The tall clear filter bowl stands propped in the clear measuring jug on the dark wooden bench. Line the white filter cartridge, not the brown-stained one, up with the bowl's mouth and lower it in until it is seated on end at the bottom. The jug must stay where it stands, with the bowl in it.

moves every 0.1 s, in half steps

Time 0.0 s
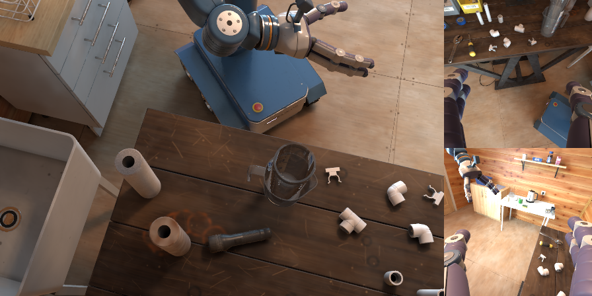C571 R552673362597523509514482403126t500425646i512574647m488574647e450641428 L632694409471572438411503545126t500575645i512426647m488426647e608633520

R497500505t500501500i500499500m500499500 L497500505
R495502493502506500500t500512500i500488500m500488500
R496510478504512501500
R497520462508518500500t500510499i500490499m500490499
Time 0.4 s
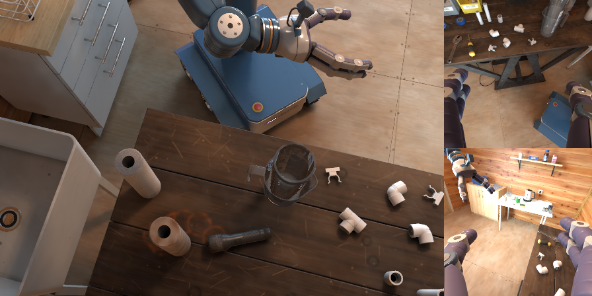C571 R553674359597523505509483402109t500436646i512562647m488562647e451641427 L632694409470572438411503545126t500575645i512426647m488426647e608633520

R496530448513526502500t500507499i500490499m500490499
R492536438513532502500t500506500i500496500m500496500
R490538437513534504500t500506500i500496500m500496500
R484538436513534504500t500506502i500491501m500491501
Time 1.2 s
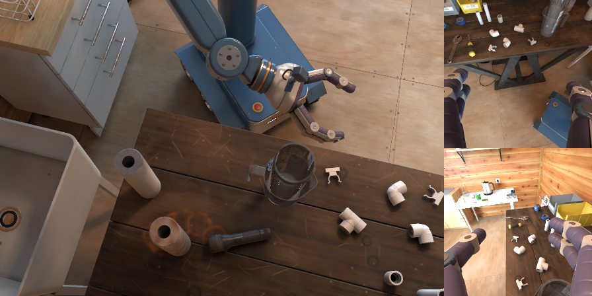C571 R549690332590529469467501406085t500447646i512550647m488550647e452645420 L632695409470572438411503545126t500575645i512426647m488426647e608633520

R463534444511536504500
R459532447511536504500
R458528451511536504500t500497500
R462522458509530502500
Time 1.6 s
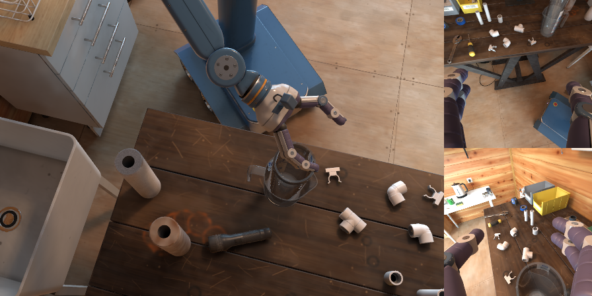C571 R541698318578535448442508419092t500445645i512554647m488554647e452647417 L632694409470572438411503545126t500575645i512426647m488426647e608633520

R466518470507524503500
R474510481505516503500
R485502495502508502500
R490498502500504500500
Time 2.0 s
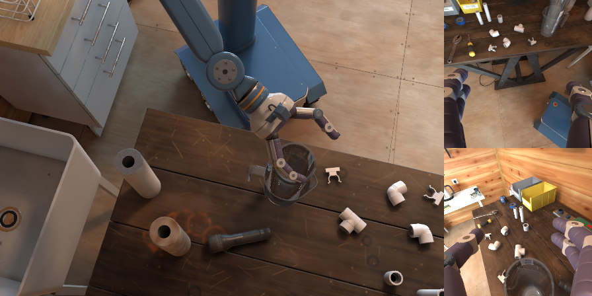C571 R538700314573538443435509424092t500445646i512554647m488554647e452647416 L632695409470572438411503545126t500575645i512426647m488426647e608633520

hold
hold
R494496503
hold
R490498500500502500500
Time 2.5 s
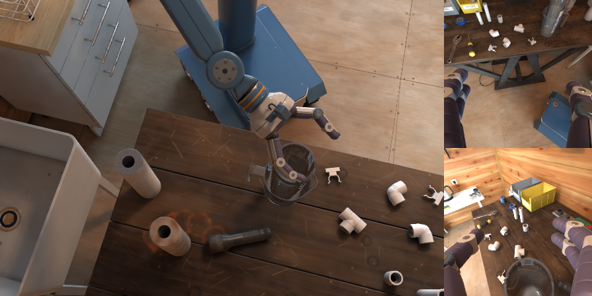C571 R538700314572537442435509425092t500445646i512554647m488554647e452647417 L632694409470572438411503545126t500575645i512426647m488426647e608633520

R478502490502510500500
R463504477504520501500
R449506465506528501500
R440510461506536501500
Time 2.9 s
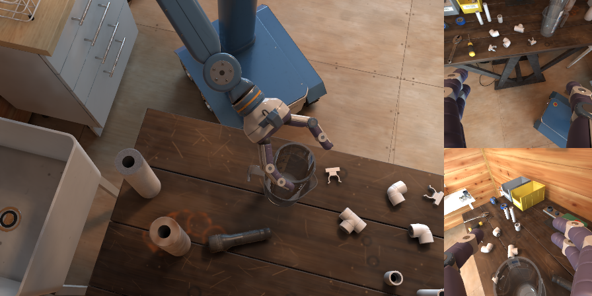C571 R532701309565539435426511433092t500445646i512554647m488554647e451648416 L632694409470572438411503545126t500575645i512426647m488426647e608633520

R432512462509538502500
R429514467509538502500
R425514471509540502500
R424516476511540502500
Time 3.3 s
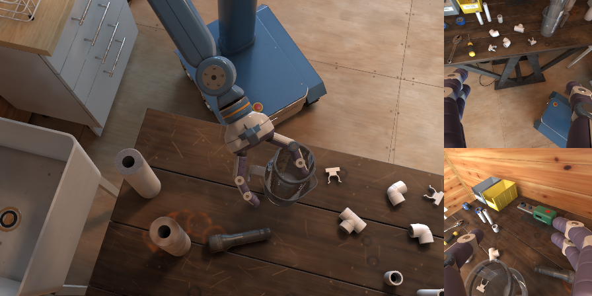C571 R518704300545544423411513456092t500445646i512554647m488554647e449650416 L632695409470572438411503545126t500575645i512426647m488426647e608633520

R423516482511538502500
R420518487511538504500
R419516491511540504500
R420516495513540502500
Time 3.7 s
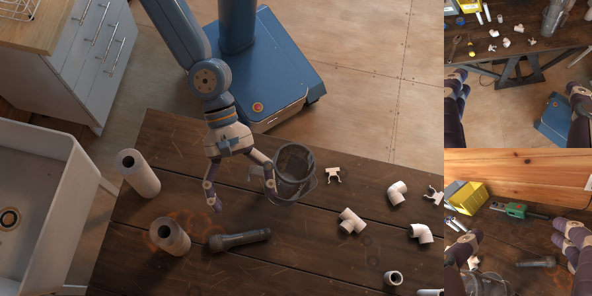C571 R502708295523551417403514482092t500445646i512554647m488554647e447651415 L632695409470572438411503545126t500575645i512426647m488426647e608633520

R421516501513538502500
R418516505513538502500
R418514509513538504500
R419514513513538504500
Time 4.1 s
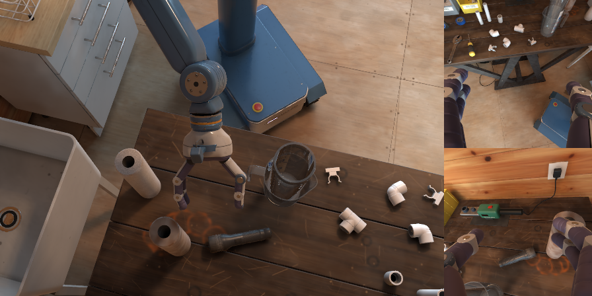C571 R486711295500558419401514510092t500445646i512554647m488554647e446652415 L632695409470572438411503545126t500575645i512426647m488426647e608633520

R422512519513538504500
R423512525513538502500
R422512529515540501500
R423512533515540501500
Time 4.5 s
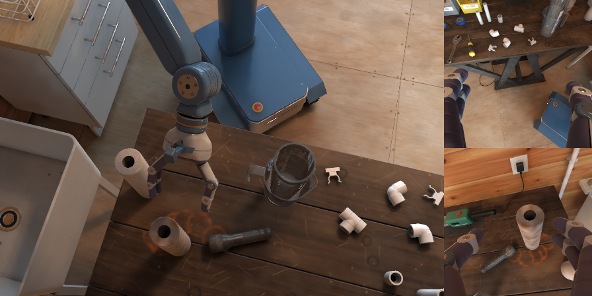C571 R470714298479565427408511537092t500445646i512554647m488554647e444653415 L632695409470572438411503545126t500575645i512426647m488426647e608633520

R426510537515538503500
R430508540515536503500
R433506543515536503500
R434506549515538503500
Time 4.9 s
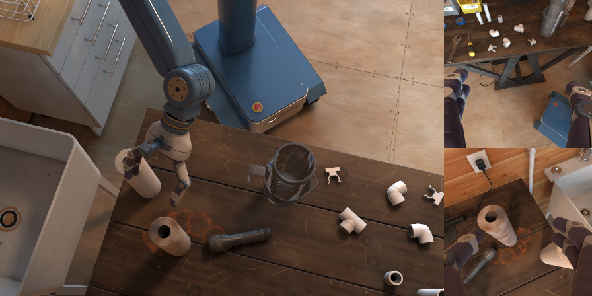C571 R456716305461571442420505560092t500445646i512554647m488554647e443654415 L632695409470572438411503545126t500575645i512426647m488426647e608633520

R437506553516538501500
R441506554516536501500
R449504552517532503500
R454502549515530503500
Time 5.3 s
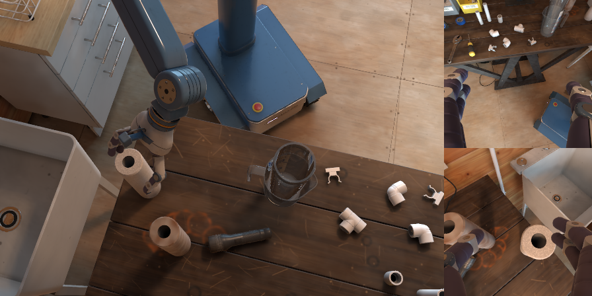C571 R446717313449576459436498576092t500445646i512554647m488554647e441655414 L632694409470572438411503545126t500575645i512426647m488426647e608633520

R465500541513524502500
R474500533508516500500
R484500521504508501500
hold
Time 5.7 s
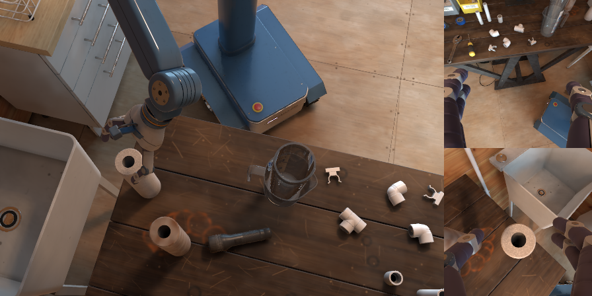C571 R441718320444578472447492584092t500445646i512554647m488554647e440656414 L632695409470572438411503545126t500575645i512426647m488426647e608633520

hold
hold
hold
R492498510
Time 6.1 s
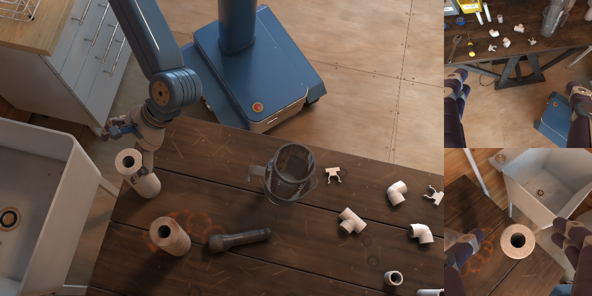C571 R441718320443578473447491585092t500445646i512554647m488554647e440656414 L632695409470572438411503545126t500575645i512426647m488426647e608633520

R490496512
hold
R492498510
hold
hold
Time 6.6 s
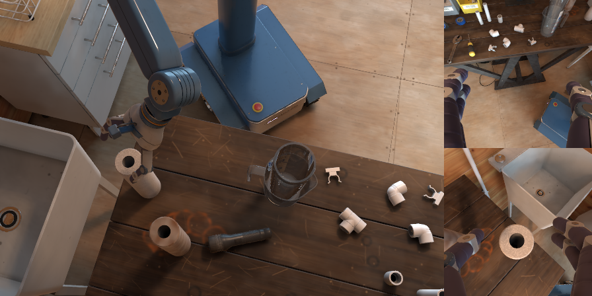C571 R440717320443578473447491585092t500445646i512554647m488554647e440656414 L632694409470572438411503545126t500575645i512426647m488426647e608633520

R493516507t500503500
R493534507t500506500i500498500m500498500
R493544507502502500500t500506500i500496500m500496500
R493546507t500503500
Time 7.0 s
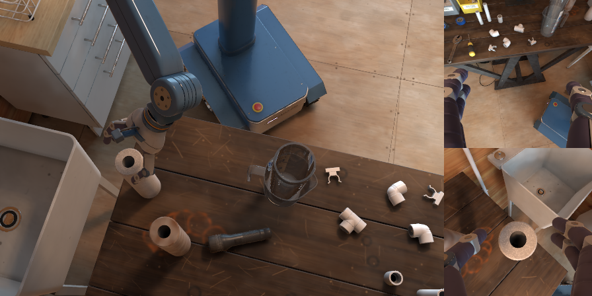C571 R441723320443578473448491585086t500450646i512552647m488552647e440658413 L632694409470572438411503545126t500575645i512426647m488426647e608633520

R494538509i500496500m500496500
R494526511t500501500i500496500m500496500
R492510510i500496500m500496500
R492502510t500502500
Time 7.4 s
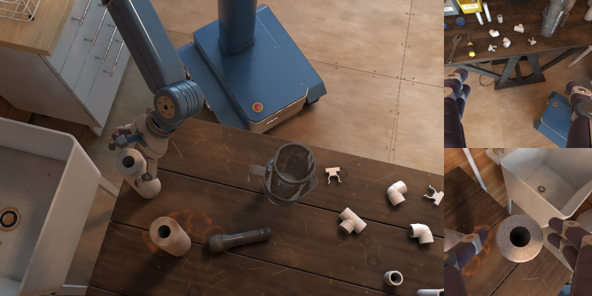C571 R441730320443578474448491585080t500451646i512548647m488548647e439660411 L632695409470572438411503545126t500575645i512426647m488426647e608633520

Rt500503500i500497500m500497500
Ri500496500m500496500
Rt500510500i500488500m500488500
Rt500510500i500488500m500488500
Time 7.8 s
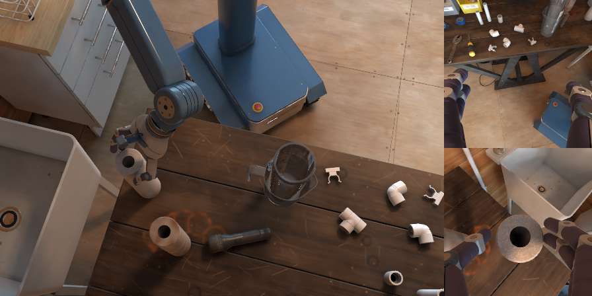C571 R441730320443578473448491585065t500458646i512540647m488540647e439660411 L632695409470572438411503545126t500575645i512426647m488426647e608633520

Rt500509500i500490500m500490500
Rt500499500m500500499
Rt500504499i500498499m500496499
Rt500510499i500496499m500492499
Rt500514497i500493498m500488498
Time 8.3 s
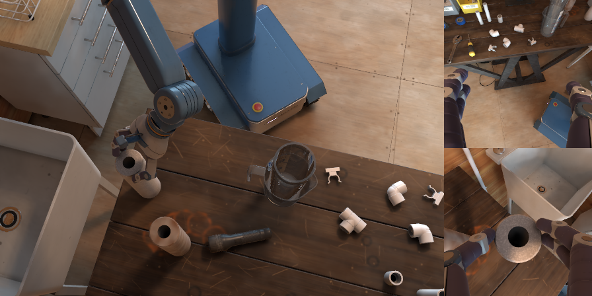C571 R441730320443578473448491585056t500462645i512531646m488538647e439660411 L632695409470572438411503545126t500575645i512426647m488426647e608633520

Rt500513498
Rt500514498i500493499m500484498
Rt500513498m500483498
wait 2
R492480510
